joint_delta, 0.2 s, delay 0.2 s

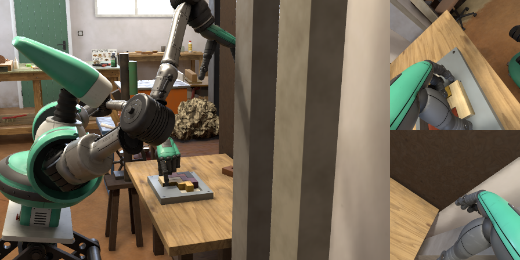R joints 139 43 -65 78 -95 115 -146, 479 -244 434, 0 0 -100, 100 0 0, 96, tips 15 -12 123, 21 106 124, 4 106 125, -13 107 122, -28 104 102. L joints 117 64 -102 125 118 -57 -37, 393 98 42, 0 1 -100, 1 100 1, 55, tips 15 1 125, 15 -94 125, 6 -43 74, -10 -40 65, -21 -39 59. Torso joints 181. Base. Camera 52 -1394 584, 28 93 -24, 96 -29 0

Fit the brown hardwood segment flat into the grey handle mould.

R500499500498499500499500 L547479515442551457501501t500500500i500500500m500500501r499500500l500500501 B500500500
